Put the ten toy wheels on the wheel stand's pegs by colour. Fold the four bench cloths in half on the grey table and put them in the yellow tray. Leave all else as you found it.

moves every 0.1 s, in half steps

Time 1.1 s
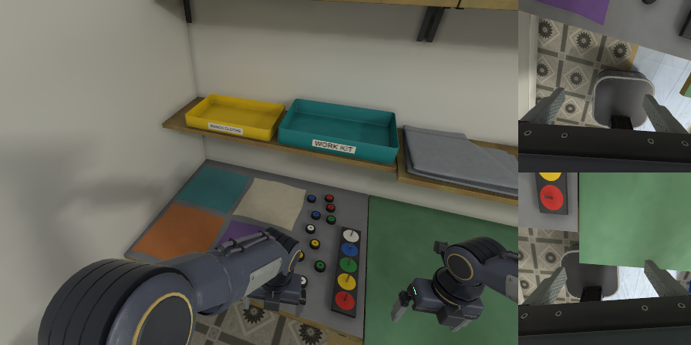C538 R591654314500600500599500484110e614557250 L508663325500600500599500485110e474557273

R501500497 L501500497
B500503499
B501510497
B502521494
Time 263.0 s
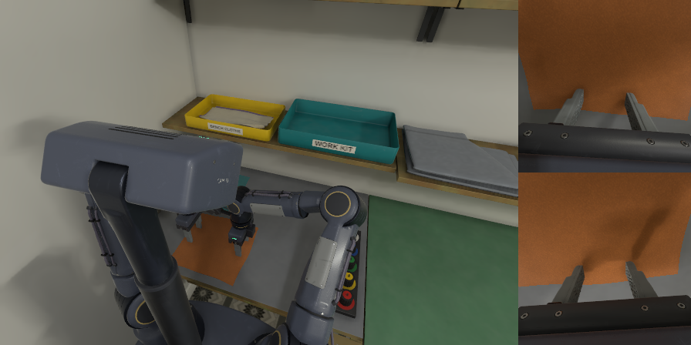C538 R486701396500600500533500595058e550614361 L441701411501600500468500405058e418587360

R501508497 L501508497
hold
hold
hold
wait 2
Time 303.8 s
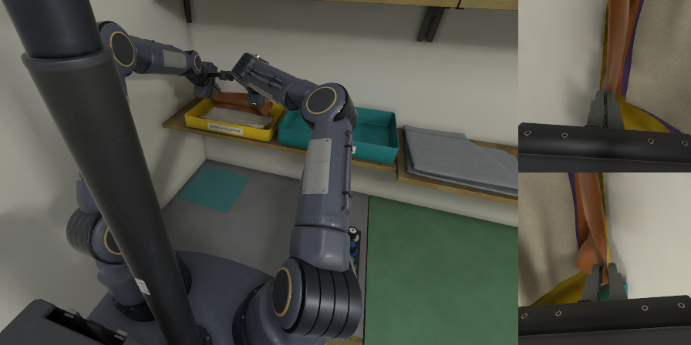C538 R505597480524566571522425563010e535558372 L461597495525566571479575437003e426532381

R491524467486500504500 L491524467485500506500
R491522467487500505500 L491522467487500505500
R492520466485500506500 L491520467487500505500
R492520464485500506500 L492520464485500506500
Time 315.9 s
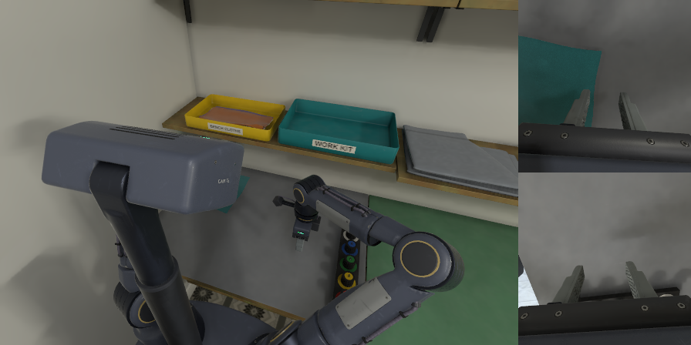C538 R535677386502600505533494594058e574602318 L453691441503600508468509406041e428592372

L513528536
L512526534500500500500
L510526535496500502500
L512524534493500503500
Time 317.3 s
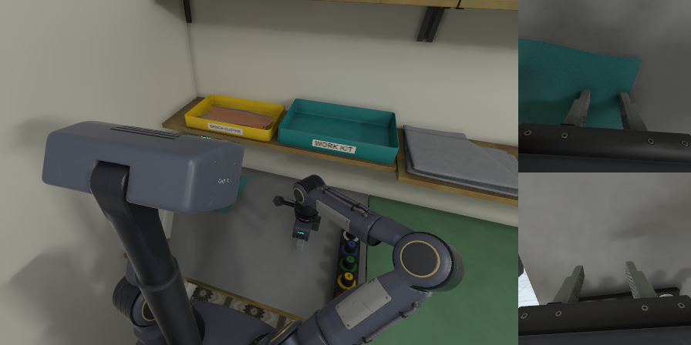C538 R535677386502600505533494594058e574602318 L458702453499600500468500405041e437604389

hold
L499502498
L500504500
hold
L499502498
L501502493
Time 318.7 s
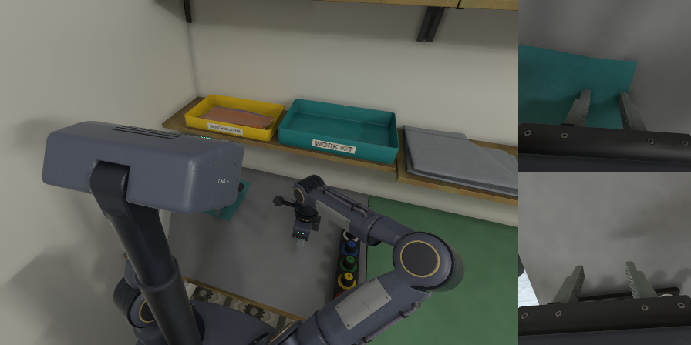C538 R535677386502600505533494594058e574602318 L462703440499600501468500405040e437598381

L516502450
L516502450
L516502450
L515502453
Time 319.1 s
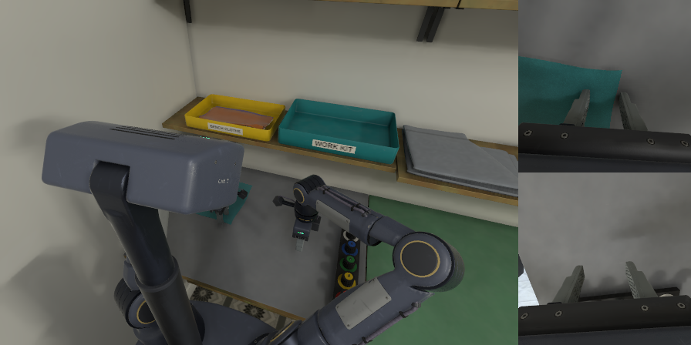C538 R535677386502600505533494594058e574602318 L465703431499600501468500405041e437595376

L515502453
L516502450
L516502450
L514502451
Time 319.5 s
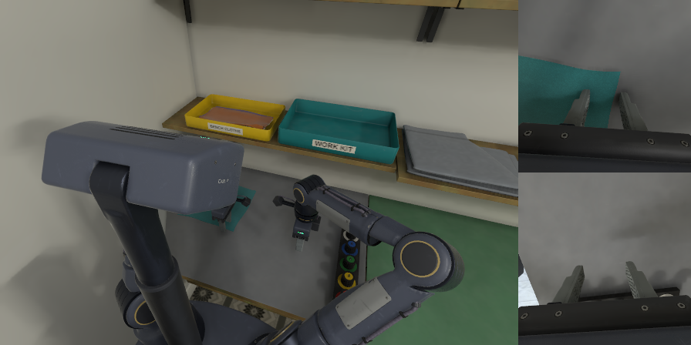C538 R535677386502600505533494594058e574602318 L469703422499600501468501405041e437592372

L514502451
L516502450
L516502450
L515502448
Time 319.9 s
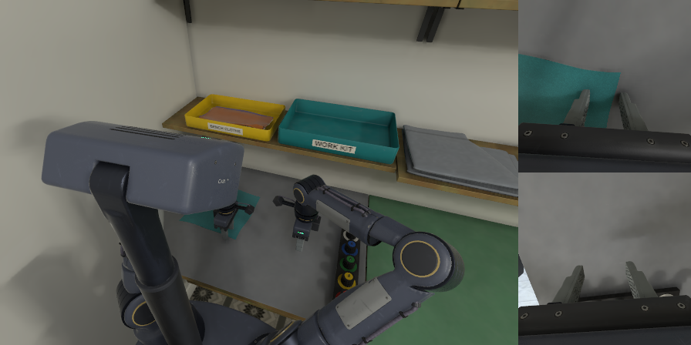C538 R535677386502600505533494594058e574602318 L472703412499600501468501405041e437590367

L516502450
L514502451
L514502451
L514502451
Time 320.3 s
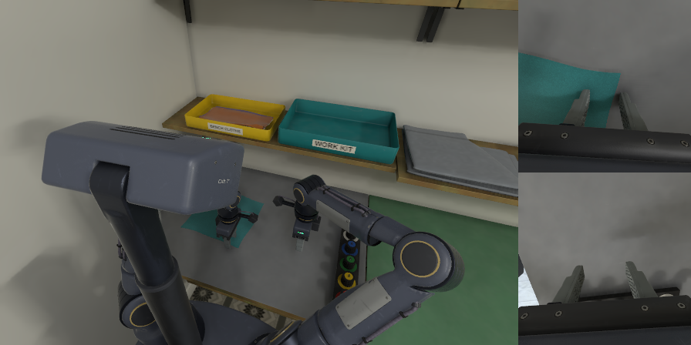C538 R535677386502600505533494594058e574602318 L475703403499600501468501405041e437588363

L516502450
L514502451
L514502451
L514502451
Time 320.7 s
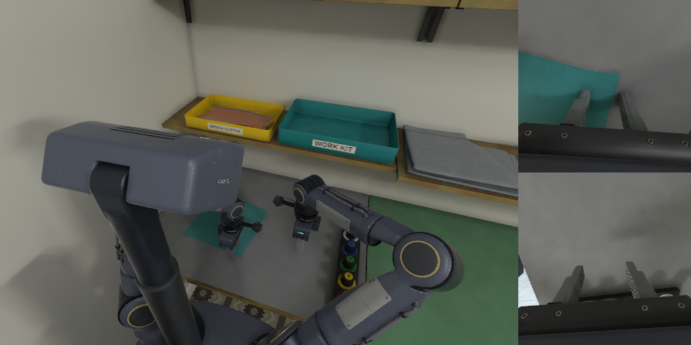C538 R535677386502600505533494594058e574602318 L479703393500600501468501405041e437587359

L514502451
L514502451
L514502451
L516502450
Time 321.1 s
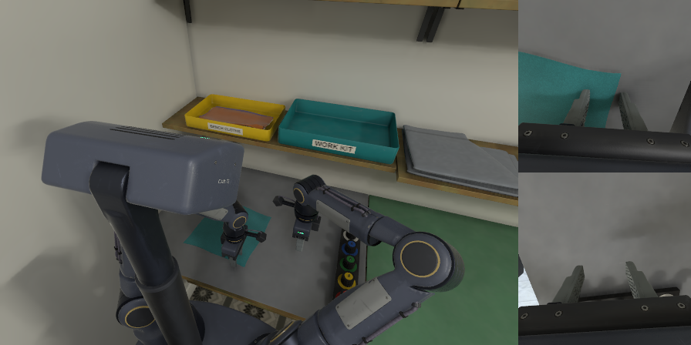C538 R535677386502600505533494594058e574602318 L482703384499600501468501405041e438586355

L514502451
L512502456
L510502461
L507502471
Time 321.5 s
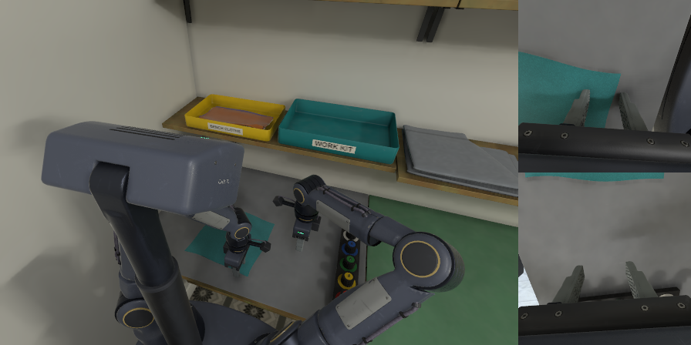C538 R535677386502600505533494594058e574602318 L485703375499600501468501405041e439585352

L506502478
hold
hold
hold
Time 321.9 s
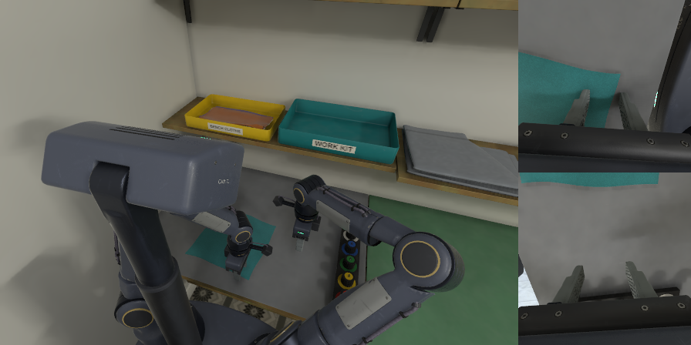C538 R535677386502600505533494594058e574602318 L486703373499600501468501405041e439585351

R496500500 L498494496
R488504503 L497486499497500499500
R481508506498502501500 L494474507497500499500
R473510509 L489466515497500499518
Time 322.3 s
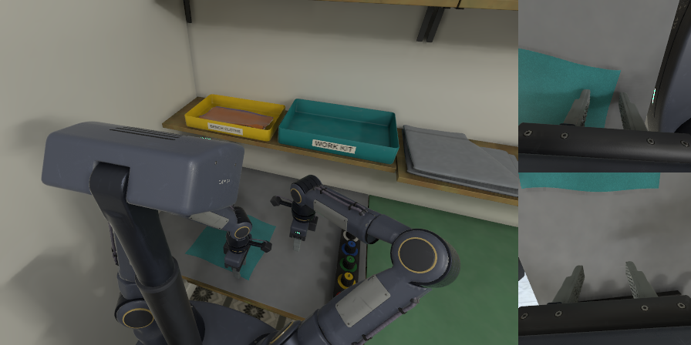C538 R532678387502600504533495594058e574603320 L485699374500600500468500405041e436585351

R468512511498502501500 L480470530497502499500
R463514511498504501500 L474478541500504500500
R462518512 L470484547500504500500
R462518514498502501500 L468486548
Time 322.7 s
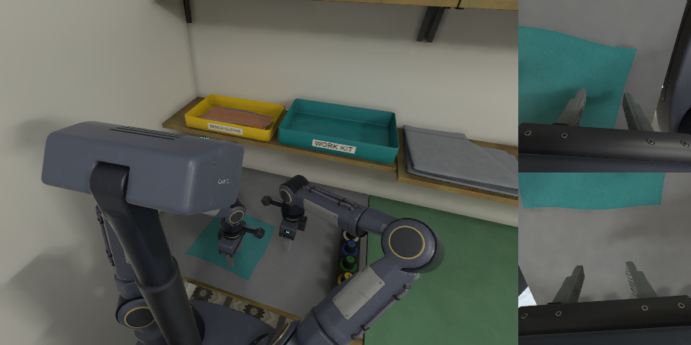C538 R525682389501600503535497594058e573605328 L479694383500600499466499406058e429584352

R460518514498502501500 L466486549500502500500
R462516514498504501500 L468486548501504502500
R464518513 L468490548
R464518513500502500500 L469494550502502499500
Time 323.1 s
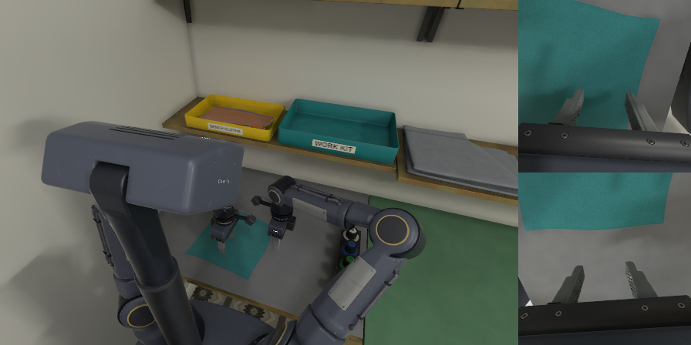C538 R517686393501600502537498593058e571608338 L473692393500600499464499407059e425585355

R462518514501502502500 L468500548500502500500
R462518514499502503500e487520542 L467502551500504500500
R464518513498502501500e487520540 L468506548
R464520513e482518540 L471508549502502499500
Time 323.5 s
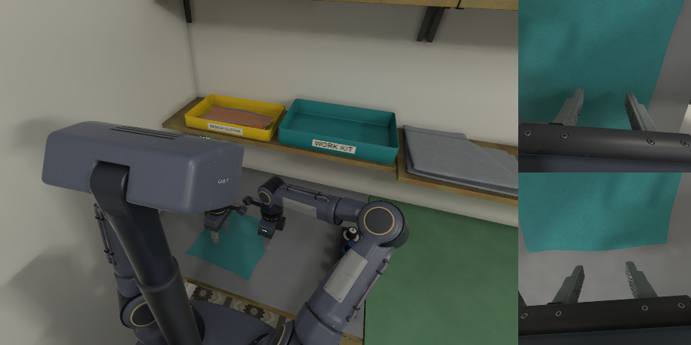C538 R509690396500600501539499592058e568611346 L466693404500600498462498407059e425586358

R464520513500504500500 L469510550
R466520512 L470510547501504502500
R468524511498502501500 L470512547
R475530508 L473514544500502500500
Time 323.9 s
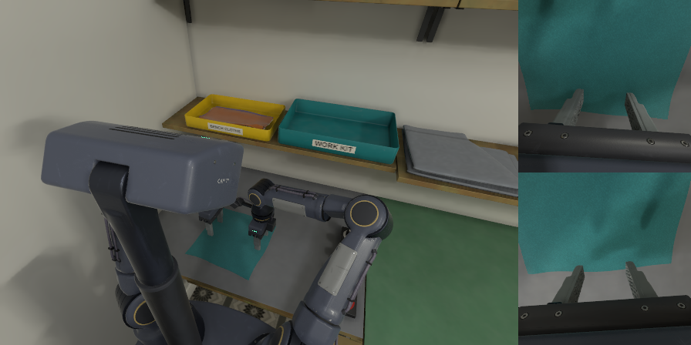C538 R502696399500600499540500591058e563615354 L459696415500600498460498408059e426588364

R484532504 L481524532502502499500
R494528500 L489532515
R499522498 L495528504
R501514497 L498520501
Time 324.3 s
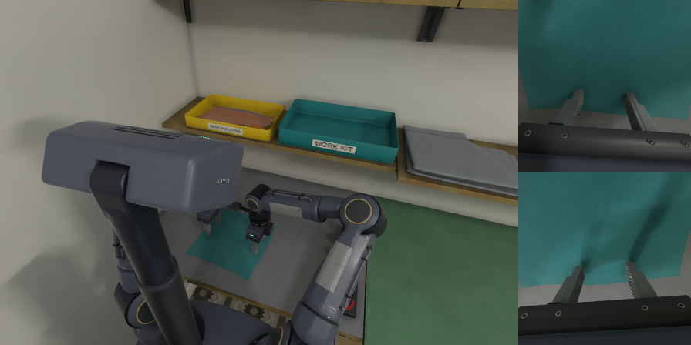C538 R501701399500600500540500592058e562617357 L457702419500600499459499409059e428590369

R501508497 L501510497e512502504
hold
hold
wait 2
R499502498 L499502498
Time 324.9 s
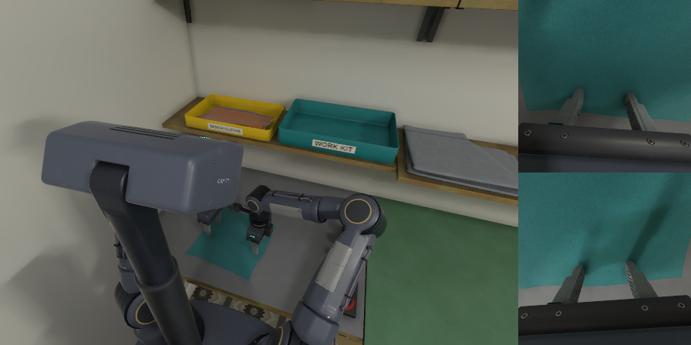C538 R501702399500600500540500592058e562618358 L457703419500600499459499409059e429590369

R499504498 L499504498
R500506500
R500506500
L499506498
R501506497500500500492 L501506497498500501492
hold
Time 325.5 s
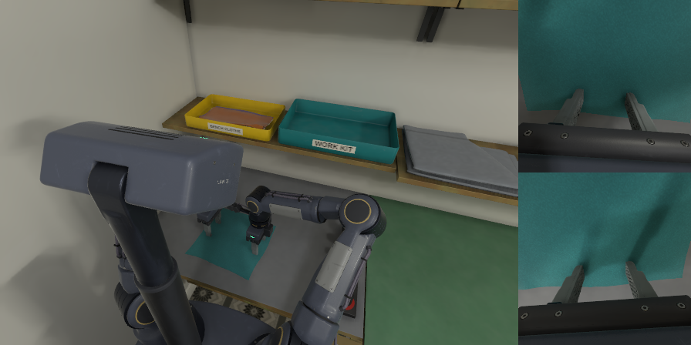C538 R501703399500600500540500592058e562618358 L457703419500600500460499409058e429590369

R502504499 L499504498
hold
R499504498
hold
R499504498500500500493 L498506494497500499493
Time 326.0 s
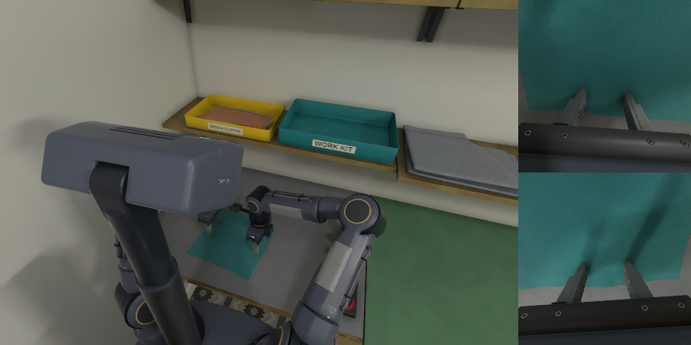C538 R501703399500600500540500592050e561618358 L457703419500600500459500409051e429590369

hold
L498504494498500501500
R501506497
R501504497501500502493 L498504496498500501493
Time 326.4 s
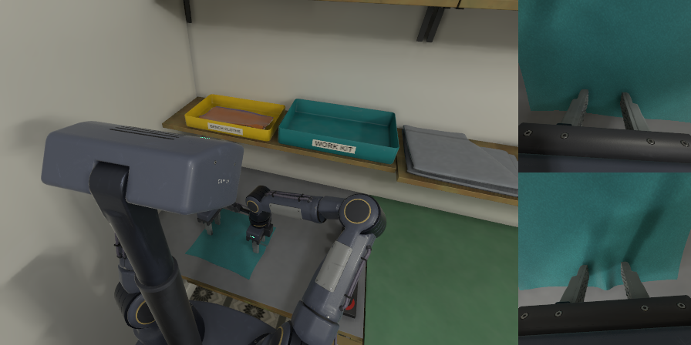C538 R501703399500600500540500592044e562618358 L457703419500600500459500409045e429590369

L498506496
hold
hold
R499506498499500498492 L498504496498500501492
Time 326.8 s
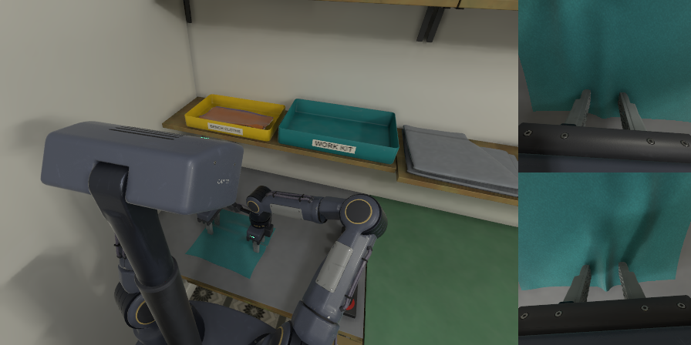C538 R501703399500600500540500592038e562618357 L457703419500600500459500409039e429590369

hold
hold
R499504498 L498506494
R499504498501500502493 L498506494498500501493
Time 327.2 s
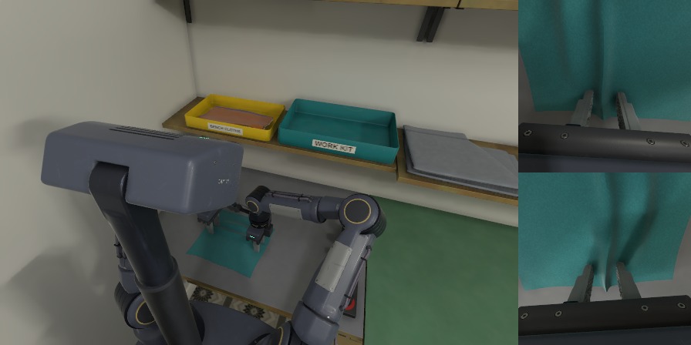C538 R501703399501600500540500592031e561618358 L457703419500600500459500409032e429590369

hold
L498504496
hold
R502506499500500500492 L498506496498498501493
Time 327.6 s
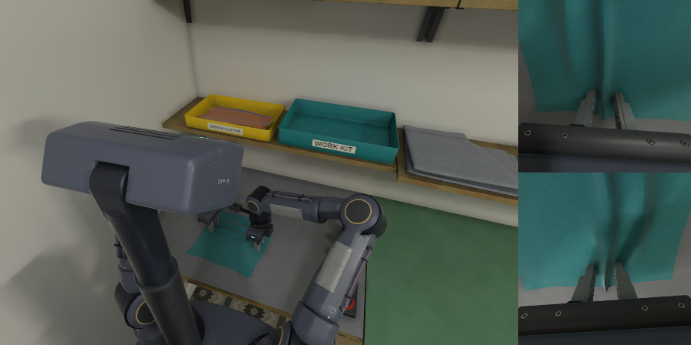C538 R501703399500600500540500592025e562618358 L457703419500600499459499409026e429590369

hold
R501504497
hold
R502504499500502500493 L498504494498500501492
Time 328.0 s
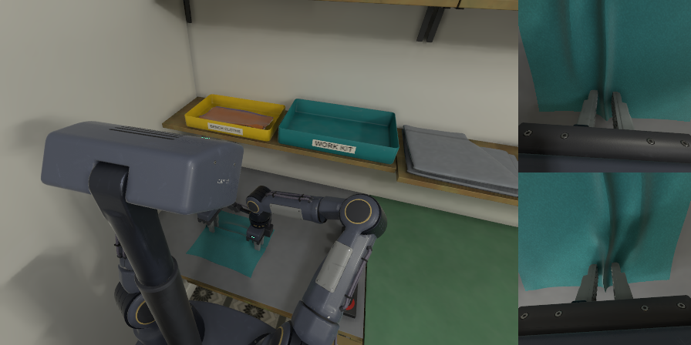C538 R501703399500600500540500592013e562618358 L457703419500600499460499408013e429590369

hold
hold
R501506497 L498506496
R501506497500500500496 L498506496500500500496
hold
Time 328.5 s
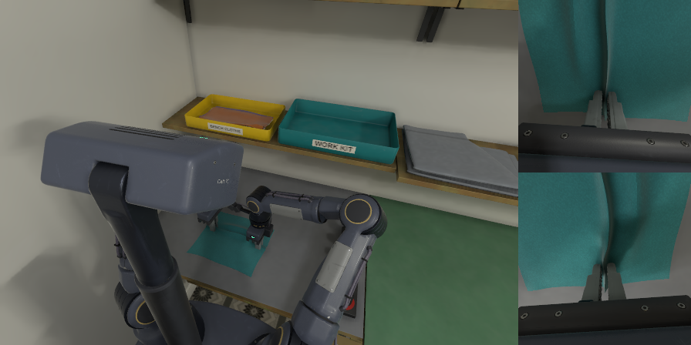C538 R501703399500600500541500591007e562617357 L457703419500600500460500409007e429590369

R500504500
hold
R501506497500500500495
L498504494497500499495
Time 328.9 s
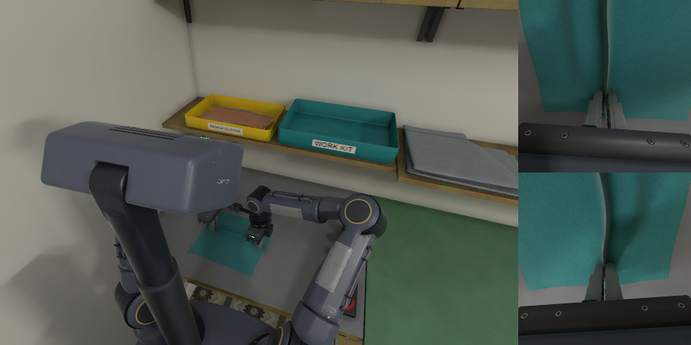C538 R501703399500600500541500591002e562618358 L457703419500600500460500409003e429590369

R501504497
L498506496498500501500
hold
hold
R501500497 L498500496
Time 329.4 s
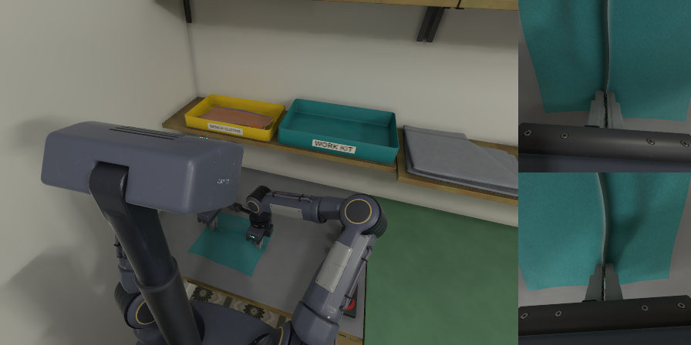C538 R501703399500600500541500591002e562617357 L457703419500600499460499409003e429590369

R501492497 L498492496
R499482498 L498480496
R499470498 L499468498
R498464496 L499462498
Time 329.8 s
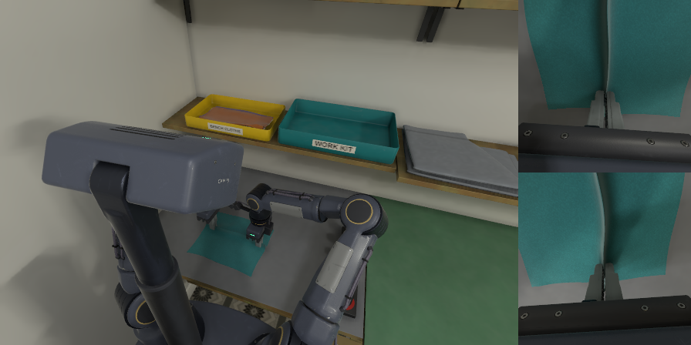C538 R501699399500600500541500591002e562616356 L457699418500600499460499409003e427589367

R500460496499498498500 L499456498
R498458496 L498454496502500499500
R498456496 L498454496
R498458494 L498456496
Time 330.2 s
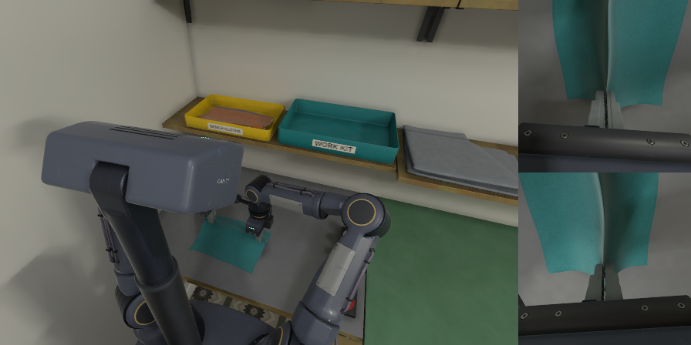C538 R501691399500600500540500592002e561612353 L457690418500600500460500409003e423587362

R500458496 L498454496
R498458496e502492488 L498454494
R498458496e501492491 L498456494
R500458494e500490489 L500456494
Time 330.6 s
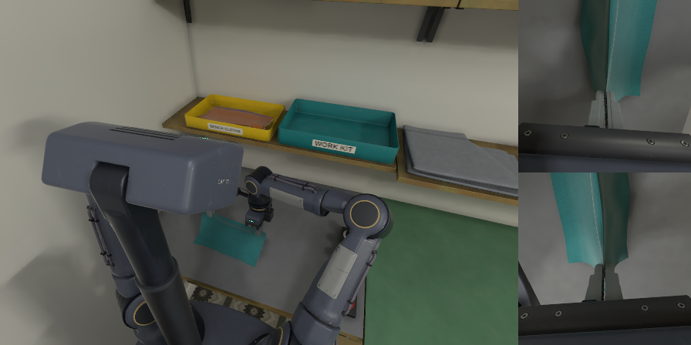C538 R500682398500600500540500592002e561610350 L456680417500600500460500409003e419586358

R500458494 L501456491
R498460490 L499458483
R498460484 L498462475498498501500
R501466476500498500500 L499472466
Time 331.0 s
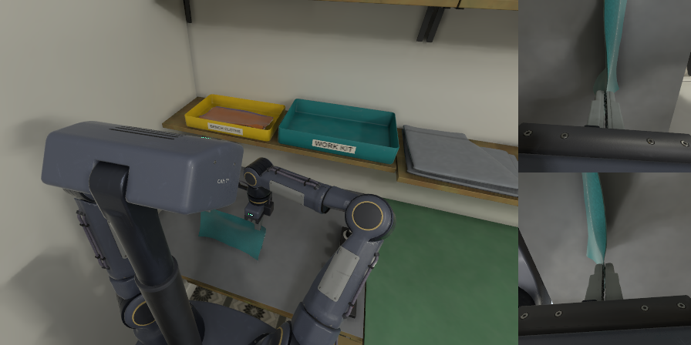C538 R500673396500600500540500592002e560607347 L456671414500600499460499408003e415586354

R502472469 L499478461498496501500
R500478463498496501500 L499482455
R499482461 L499486455498496501500
R502486458498496501500 L499490455498496501500
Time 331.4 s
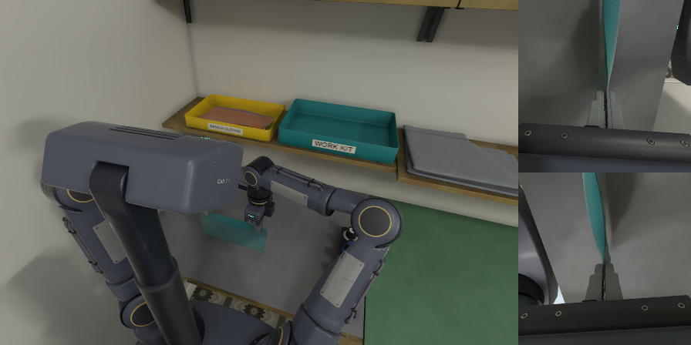C538 R500668389500600499538501593002e561603341 L456668405500600499462499407003e409586349

R502490458498496501500 L499492455498496501500
R501494456498496501500 L500494452498496501500
R499496457496496502500e510494476 L500496452496496502500
R501500456496496502500e510496478 L500500452
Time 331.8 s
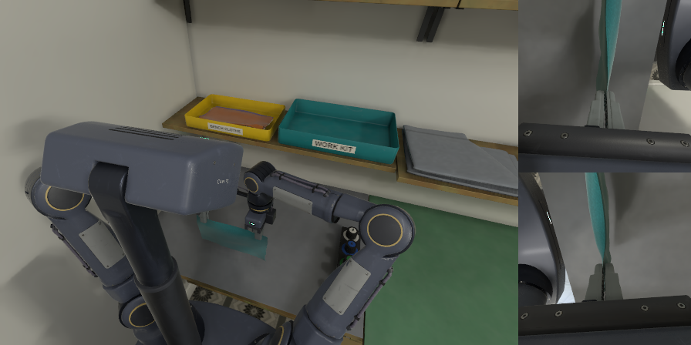C538 R501667380499600498535503594002e563600334 L456666396499600497465497406003e403587345

R502502458496496502500 L500504454496498502500
R501502461496496502500 L500504459496496502500
R501504465 L500504463
R500504474498498501500 L499502472498498501500
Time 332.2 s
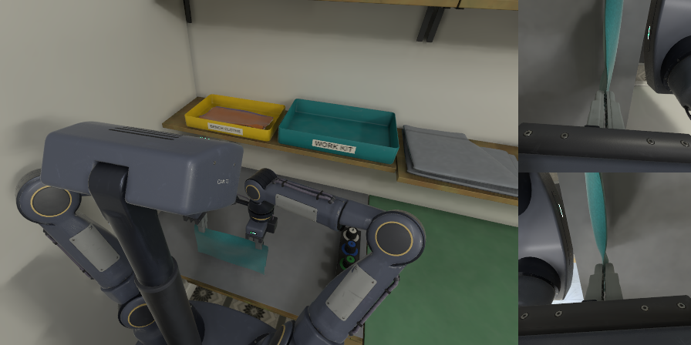C538 R501667372498600495533505594002e564599329 L456667387498600495467495406003e399587342

R499502483 L499500481
hold
R500498496
hold
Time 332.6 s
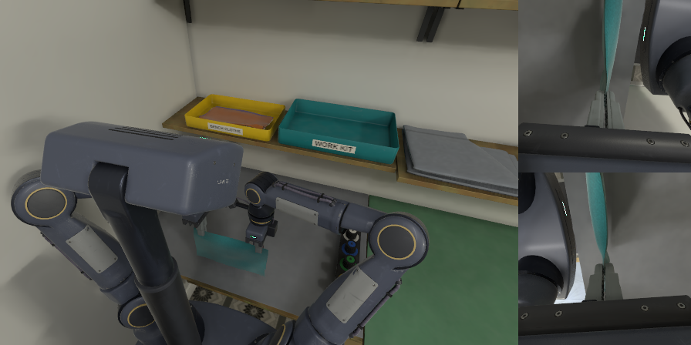C538 R501668370498600495532506594002e564598327 L456668385498600494468494406003e398588342

hold
hold
hold
hold
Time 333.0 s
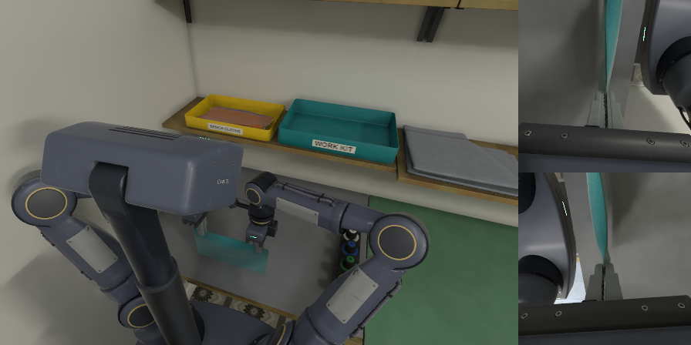C538 R501668370498600495532505594002e564598327 L456668385498600494468494406003e398588342

hold
hold
hold
hold
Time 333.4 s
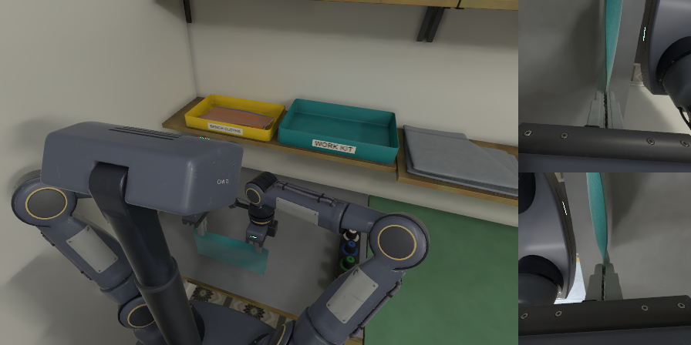C538 R501668370498600495532505594002e564598327 L456668385498600494468494406003e398588342

hold
hold
hold
hold
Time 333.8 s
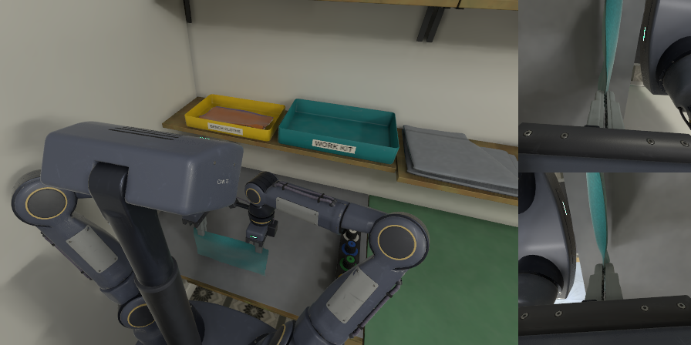C538 R501668370498600495532505594002e564598327 L456668385498600494468494406003e398588342

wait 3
R499500498 L499500498
R501502502498498501500 L500502500
R502506506 L502506504498500501500
R503512512496500502500 L505512511494498502500
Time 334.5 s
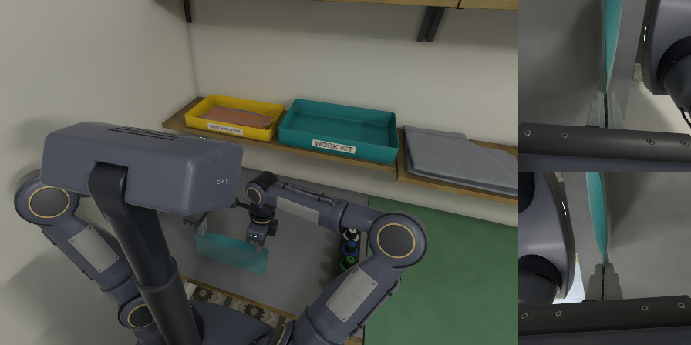C538 R501669371498600494532507595002e565599328 L456669386498600493468493406003e399587342

R504518516494500500500 L507518517494498502500
R507522521492500501500 L508522520494500500500
R508522525493500503500 L510522524494500500500
R509522527491500504500 L509522527493500503500
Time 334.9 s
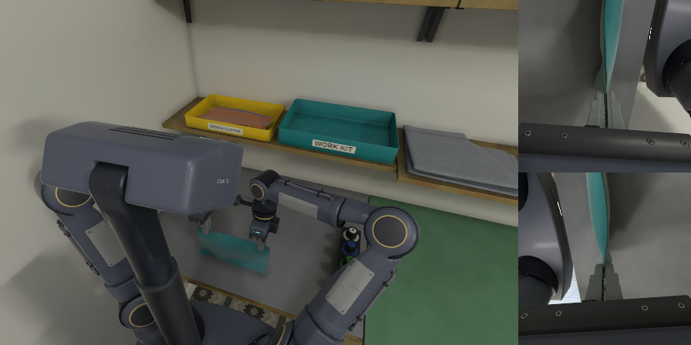C538 R503673376496599488532513594002e566603335 L458673391496599488468487406003e407586347

R511522526491500504500 L509522527489500505500
R509522527491500504500 L509522527489500505500
R509522527491500504500 L509522527491500504500e553500532
R509522527490500502500 L509522527492500501500
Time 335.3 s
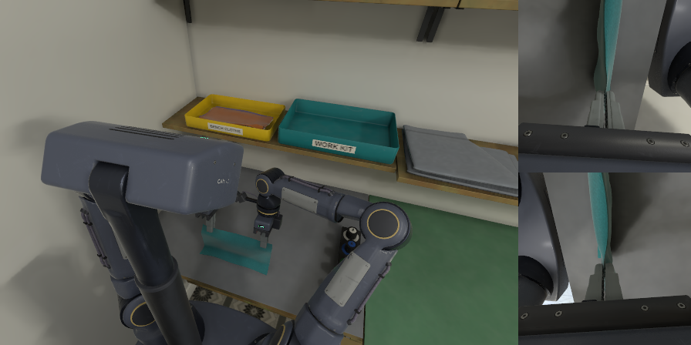C538 R505678382493598480531521593002e567608343 L460678397493598480469479407003e418585355

R511522526490500502500 L512520528492500501500
R509520527491500504500 L510520528491500504500
R510520528493500503500 L509520527491500504500
R510520528493500503500 L509520527491500504500
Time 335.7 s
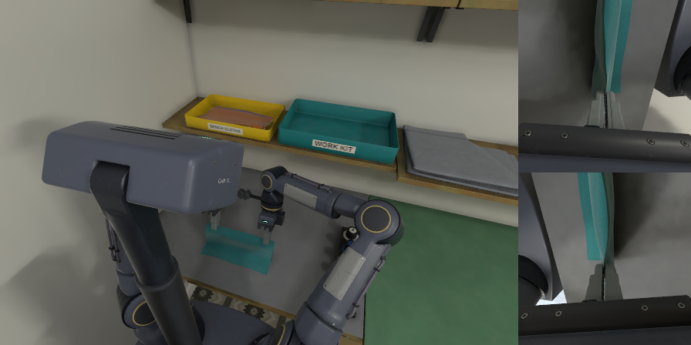C538 R507683389491596473531528591002e567614349 L462683404491596473469472409003e427587363

R509520527491500504500e501536534 L510520528491500504500
R510520528489500505500 L510522528490500502500
R510520528488500503500 L510520528490500502500
R510520528490500502500 L510520528491500504500
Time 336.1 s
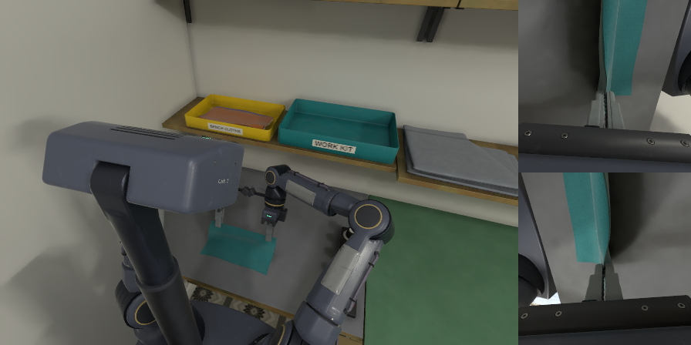C538 R509688395489593465530536588002e567621356 L465688410489593466470464412003e435592371

R510522528491500504500 L510520528491500504500
R509520527491500504500 L509520527491500504500
R509520527490500502500 L509520527488500503500
R510518528490500502500 L510518528490500502500
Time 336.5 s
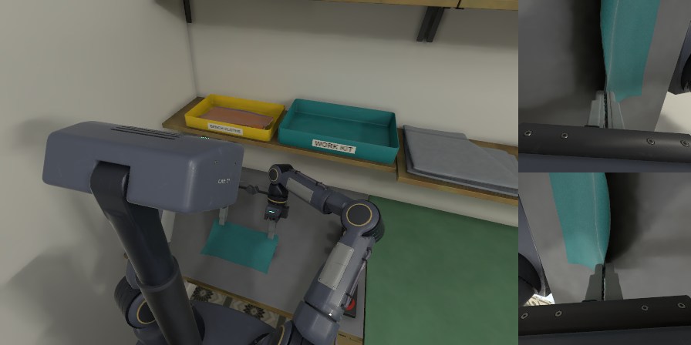C538 R511692401486590458529544585002e565628362 L467692417486590458471456415003e442598380

R511518530493500503500 L510518528493500503500
R511518530493500503500 L510518528493500503500
R510518528493500503500 L510518528493500503500
R510518528493500503500 L511518530493500503500
